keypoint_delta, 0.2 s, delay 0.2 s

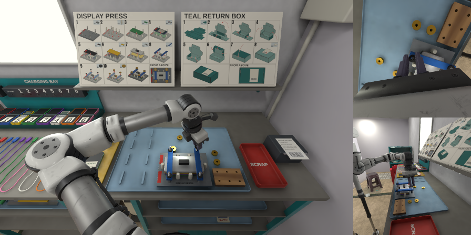R 90 467 407, 23 96 13, 50 0 -87, 18. Base. Head 0 38. Camera 562, 0 62 79, 100 0 0

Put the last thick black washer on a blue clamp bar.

R500510500503500495497500505 B500500500
